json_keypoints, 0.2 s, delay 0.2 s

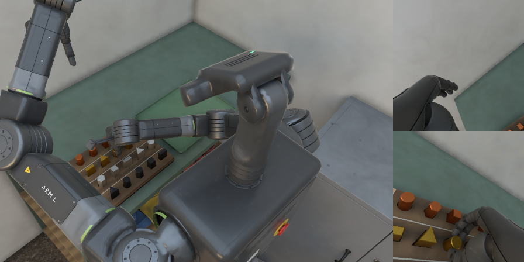R 492 -17 55, 0 0 -100, 96 -28 0, 21, tips 16 29 124, 23 66 126, 6 64 125, -10 43 56, -22 42 51. L 565 51 454, 0 0 -100, -100 0 0, 96, tips 15 12 123, 21 -106 124, 4 -106 125, -13 -107 122, -28 -104 102. Base. Camera -172 323 992, 44 -49 -75, -69 -72 7
{"right": {"points": [492.2, -16.9, 174.7, 472.4, -11.0, 54.8, 511.5, -22.4, 54.7], "thumb": [16.1, 29.5, 124.2], "index": [23.5, 65.9, 125.5], "middle": [6.4, 64.5, 125.1], "ring": [-9.8, 43.3, 55.6], "little": [-22.1, 42.1, 50.7]}, "left": {"points": [565.3, 51.2, 574.2, 507.2, 51.0, 454.2, 623.2, 51.0, 454.1], "thumb": [15.1, 12.0, 123.1], "index": [21.1, -105.7, 124.2], "middle": [4.0, -106.2, 125.3], "ring": [-12.5, -106.9, 121.5], "little": [-28.1, -104.4, 102.2]}, "base": [0.0, 0.0, 0.000]}

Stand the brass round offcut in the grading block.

{"right": {"points": [492.1, -17.6, 202.7, 458.8, -8.7, 82.8, 525.2, -27.1, 82.7], "thumb": [14.9, 14.2, 124.2], "index": [23.5, 79.9, 125.5], "middle": [6.4, 79.5, 125.1], "ring": [-9.8, 41.0, 61.6], "little": [-21.6, 40.3, 55.5]}, "left": {"points": [565.5, 51.2, 574.1, 507.4, 51.2, 454.2, 623.4, 51.1, 454.1]}, "base": [-0.1, 0.0, 0.000]}
